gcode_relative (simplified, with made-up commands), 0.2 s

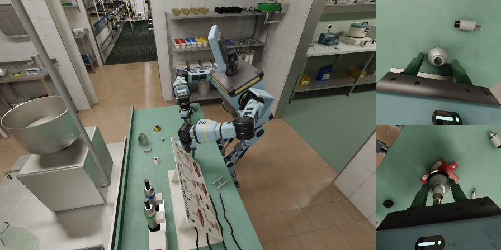R 446 79 82, -12 8 -99, 59 80 0, 53. L 536 332 27, -1 0 -100, -99 10 1, 70. Base. Camera 728 1057 875, -21 -75 -62, -96 29 -2

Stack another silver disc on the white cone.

T1 G91 G1 X0.0 Y0.0 Z0.0 A0.0 B0.0 C0.0 S42.6
T2 G91 G1 X-0.1 Y0.1 Z-11.7
